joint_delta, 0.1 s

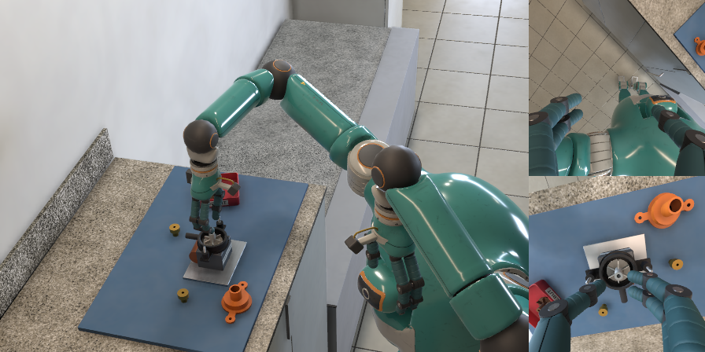R joints 94 100 -67 116 108 -93 -3, 383 -371 1059, 1 0 -100, 75 66 1, 28, tips 0 -23 146, 12 22 147, -12 22 146. L joints 139 75 -61 110 -36 115 -6, 247 177 1301, 1 0 -100, 0 -100 0, 92, tips 0 55 145, 12 -54 147, -12 -54 147. Torso joints 465. Base. Camera 763 991 2288, -28 -73 -62, -91 40 -6

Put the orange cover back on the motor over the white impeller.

R555475463512508497541506t500496500i500503500m500503500 L500500500500500500500501t500500500i500500500m500500500 B500500500
